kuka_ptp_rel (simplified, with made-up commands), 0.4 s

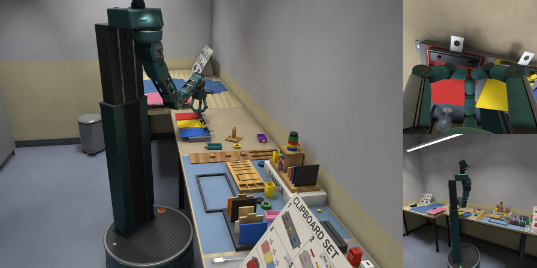R joints -96 26 86 14 -75 160, 0 495 867, 0 -1 -100, 46 -89 1, 7, tips 0 -13 137, 10 6 137, -10 6 137. Torso joints 691. Base. Camera 1160 -1081 1569, -54 74 -40, 81 59 1

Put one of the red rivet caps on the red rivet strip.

PTP_REL {A1 0.18, A2 -0.11, A3 -1.19, A4 0.17, A5 1.21, A6 -0.51}
GRIP(0.0)
